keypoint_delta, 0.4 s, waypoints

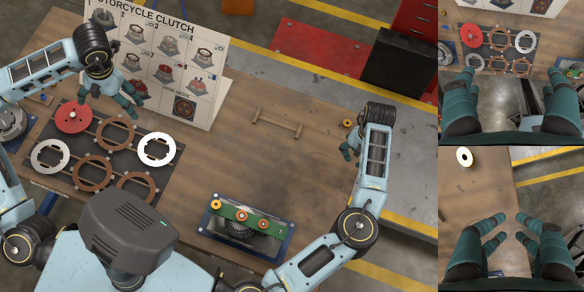R 391 1399 663, 0 100 1, 82 1 -57, 15, tips 19 -16 131, 19 15 131, -19 16 131, -19 -16 131. L -240 1156 686, 0 100 1, 96 0 -29, 112, tips 19 66 131, 19 -66 131, -19 -66 131, -19 66 131. Base. Camera 1466, 1 90 44, 100 -1 0

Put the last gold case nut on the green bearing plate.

R500503506503500497496499502t500499500i500500500m500499499r500501499 L500503508499500498499500498 B577523499
